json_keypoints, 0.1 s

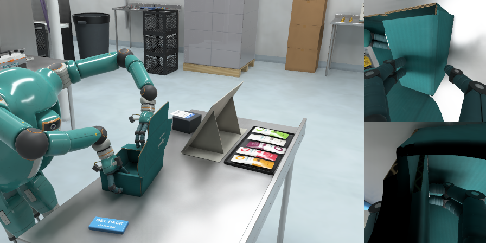R 516 -144 12, 42 -9 -90, 8 100 -6, 8, tips 0 -12 128, 12 13 129, -12 13 131. L 527 86 96, 8 -54 -84, 13 84 -53, 72, tips 0 45 146, 12 -44 146, -12 -44 147. Base. Camera 1009 -1302 797, -21 90 -37, 97 23 1
{"right": {"points": [465.0, -133.9, 120.4, 514.8, -158.2, 13.1, 516.9, -130.6, 11.4], "thumb": [0.0, -11.9, 128.2], "index": [11.5, 13.3, 129.0], "middle": [-11.5, 12.6, 130.8]}, "left": {"points": [517.6, 151.6, 195.9, 532.9, 124.9, 71.2, 521.3, 48.0, 120.0], "thumb": [0.0, 45.1, 145.5], "index": [11.5, -43.5, 146.2], "middle": [-11.5, -44.1, 146.6]}, "base": [0.0, 0.0, 0.000]}

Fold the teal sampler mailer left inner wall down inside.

{"right": {"points": [462.7, -134.0, 111.3, 514.2, -158.7, 4.9, 516.3, -132.7, 3.1], "thumb": [0.0, -11.3, 127.7], "index": [11.5, 13.2, 128.7], "middle": [-11.5, 12.0, 130.1]}, "left": {"points": [517.6, 150.1, 192.6, 533.2, 124.1, 67.6, 521.6, 46.3, 116.8], "thumb": [0.0, 44.7, 145.6], "index": [11.5, -45.5, 146.3], "middle": [-11.5, -44.8, 146.8]}}
